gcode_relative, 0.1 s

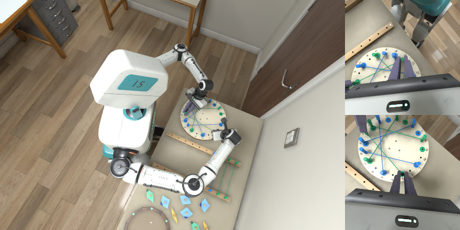R 515 57 67, -9 38 -92, 97 25 1, 13. L 321 160 66, -29 -27 -92, -71 71 2, 13. Base. Camera 235 -307 1184, 0 36 -93, 99 11 5

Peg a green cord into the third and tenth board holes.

T1 G91 G1 X-0.1 Y-0.1 Z-4.8 A0.0 B0.0 C0.0 S0.0
T2 G91 G1 X0.2 Y0.1 Z-4.7 A0.0 B0.0 C0.0 S0.0
